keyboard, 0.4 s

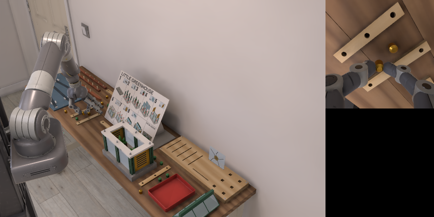R -496 1159 1674, 9 100 1, 100 -9 -1, 10, tips 0 -18 175, 30 108 170, 0 15 178, -30 113 166. Camera 2026, -1 57 82, 100 2 0

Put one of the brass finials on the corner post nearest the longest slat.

> d48 r43 s44 x10 index 0 -1 0 ring 0 -10 6
